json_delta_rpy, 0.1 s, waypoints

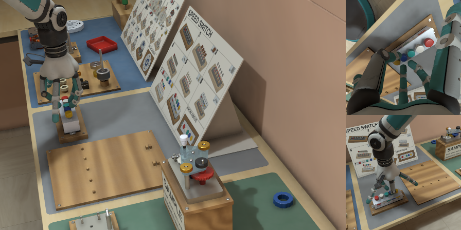R 504 409 891, 0 0 -100, 100 -8 0, 23, tips 0 -20 147, 110 -36 132, 12 15 147, -11 15 147, -113 -37 129. Camera 335 -1027 1642, 28 82 -50, 93 -35 -6

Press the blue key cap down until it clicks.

{"arm": {"position": {"x": -1.9, "y": 0.6, "z": -0.2}, "rotation": {"roll": -0.4, "pitch": 0.2, "yaw": 0.1}, "grip": 0.07, "thumb": {"thumb_x": 0.0, "thumb_y": 5.0, "thumb_z": 0.0}, "index": {"index_x": 2.3, "index_y": -1.1, "index_z": -3.2}, "middle": {"middle_x": -3.0, "middle_y": -4.0, "middle_z": 0.0}, "ring": {"ring_x": 4.2, "ring_y": -5.2, "ring_z": 0.1}, "little": {"little_x": -0.3, "little_y": 0.0, "little_z": -0.3}}}
